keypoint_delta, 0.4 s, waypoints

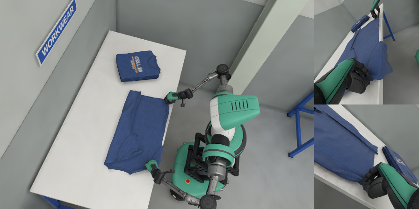R 312 1789 1119, -10 99 3, -96 -11 25, 0, tips 16 43 120, 20 58 124, 4 55 123, -12 55 122, -28 57 109. L 186 1790 578, -3 100 9, 30 9 -95, 0, tips 17 -46 119, 21 -60 124, 4 -59 123, -12 -59 121, -28 -61 109. Base. Camera 2623, 10 85 52, 99 -12 0

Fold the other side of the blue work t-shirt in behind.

R495503501501500501501501501t502519491i500485494m500496499r500497500l501498500 L498504505501500498501500498t501485493i500513495m501507498r500503500l500503500 B500500500
